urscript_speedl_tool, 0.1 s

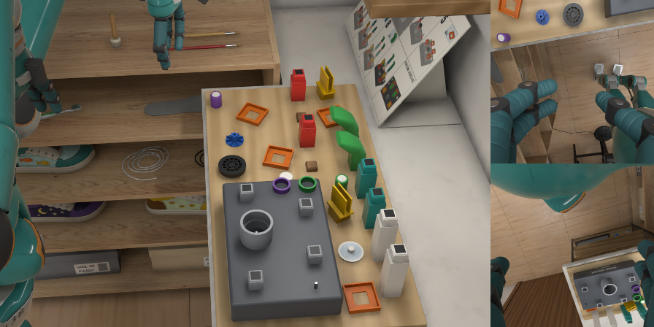R -295 629 677, 0 100 0, 14 0 99, 126, tips 0 -75 146, 12 74 147, -12 74 147. L -138 723 1010, 0 100 0, -15 0 -99, 39, tips 0 33 146, 12 -23 147, -12 -23 147. Base. Camera 1030, 0 71 71, 100 0 0

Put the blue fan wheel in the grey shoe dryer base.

speedl(in_tool([0.000, 0.000, 0.000, 0.00, 0.00, 0.00]), a=5) # right
rq_move(0) # right
set_thumb([0.000, 0.000, 0.000]) # right
set_index([0.000, 0.000, 0.000]) # right
set_middle([0.000, 0.000, 0.000]) # right
speedl(in_tool([0.018, -0.020, 0.049, 0.00, -0.01, -0.09]), a=5) # left
rq_move(197) # left
set_thumb([0.000, 0.021, -0.010]) # left
set_index([0.000, -0.012, -0.010]) # left
set_middle([0.000, -0.012, -0.010]) # left
set_base([0.000, 0.000, 0.00])
